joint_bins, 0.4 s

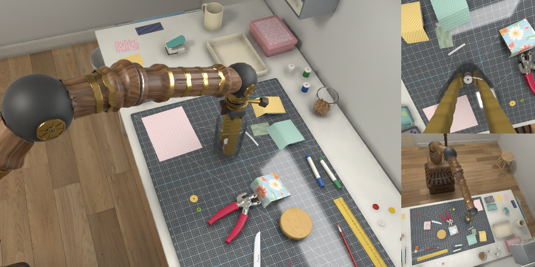R joints -13 52 65 0 63 -158, 1083 253 47, 0 0 -100, -15 -99 0, 32. Camera 685 -383 1167, 24 52 -82, 94 -34 5

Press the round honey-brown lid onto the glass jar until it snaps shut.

128 120 118 128 146 128 59
